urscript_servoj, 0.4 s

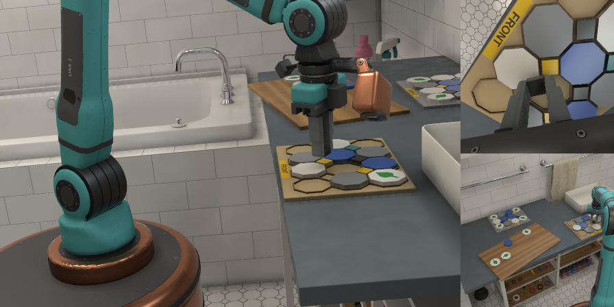R joints 53 7 107 1 65 1, 449 -508 51, 1 1 -100, 81 58 1, 20. Camera 16 -1504 415, 24 92 -32, 95 -29 -9
servoj([0.9226, 0.1257, 1.8737, 0.0132, 1.1416, 0.0198])
rq_move(208)

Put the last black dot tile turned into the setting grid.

servoj([0.9663, 0.1750, 1.8327, 0.0008, 1.1325, 0.1299])
rq_move(255)
